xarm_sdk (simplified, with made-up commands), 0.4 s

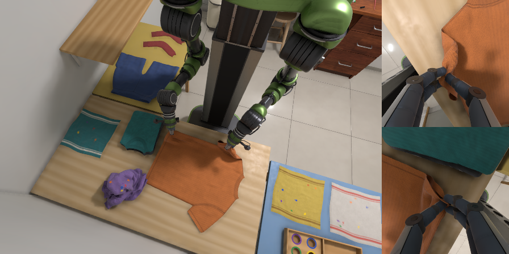R 307 -217 70, 1 0 -100, -90 -43 0, 0, tips 0 -6 147, 12 6 148, -12 5 148. L 302 118 92, 0 0 -100, 86 -50 0, 0, tips 0 6 146, 12 -6 148, -12 -5 147. Base. Camera 685 5 1081, -39 -11 -91, -31 95 1
right.set_servo_cartesian([307.4, -216.6, 70.0, -179.8, -0.3, -64.7])
right.set_gripper_position(0)
right.move_thumb(0.0, -6.0, 146.9)
right.move_index(11.5, 5.6, 147.8)
right.move_middle(-11.5, 5.4, 148.2)
left.set_servo_cartesian([302.2, 118.4, 92.2, 180.0, -0.1, 59.7])
left.set_gripper_position(0)
left.move_thumb(0.0, 6.1, 146.4)
left.move_index(11.5, -6.4, 147.6)
left.move_middle(-11.5, -5.0, 147.3)
base.move(0.0, 0.0, 0.0)

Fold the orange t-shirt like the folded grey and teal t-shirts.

right.set_servo_cartesian([305.6, -220.5, 70.8, -179.9, -0.3, -64.7])
right.move_thumb(0.0, 11.0, 137.9)
right.move_index(11.5, -7.4, 141.7)
right.move_middle(-11.5, -8.7, 141.9)
left.set_servo_cartesian([304.4, 118.4, 94.3, 179.9, -0.1, 60.2])
left.set_gripper_position(2)
left.move_thumb(0.0, -19.0, 131.8)
left.move_index(11.5, 14.3, 136.8)
left.move_middle(-11.5, 14.5, 137.5)
